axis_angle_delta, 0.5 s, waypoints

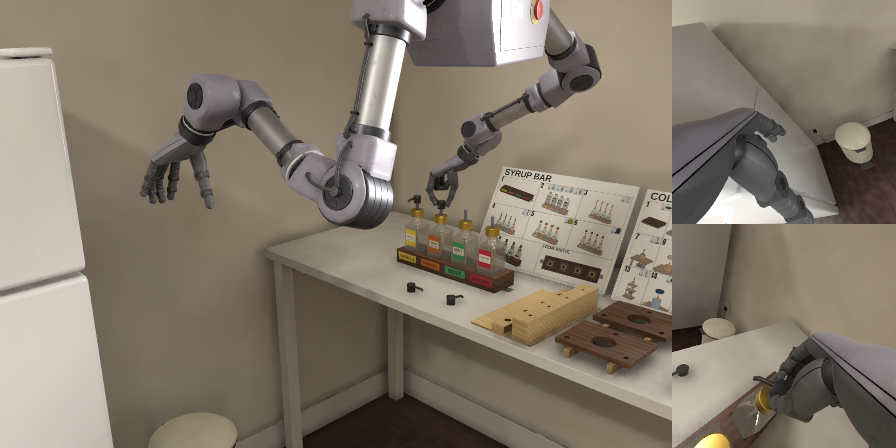R 315 -510 205, 2 11 -99, 99 16 4, 18, tips 15 29 125, 22 63 125, 5 61 126, -11 40 66, -27 38 59. L 430 331 396, 0 0 -100, -100 0 0, 96, tips 15 12 123, 26 -105 124, 5 -106 125, -16 -106 122, -40 -102 103. Base. Camera -504 1157 703, 56 -78 -29, -82 -57 -4

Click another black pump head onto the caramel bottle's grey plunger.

right position: 0.1 0.0 0.0; rotation: 0.01 0.01 -1.00 13.3; gripper: 0.0; thumb: 0.2 1.7 -0.6; index: -0.1 -1.0 -0.3; middle: 0.0 -0.8 -0.4; ring: 0.0 0.0 -0.5; little: 0.0 0.0 -0.5
left position: 0.0 0.0 -0.1; thumb: 0.0 0.0 0.0
base: 0.0 0.0 0.0
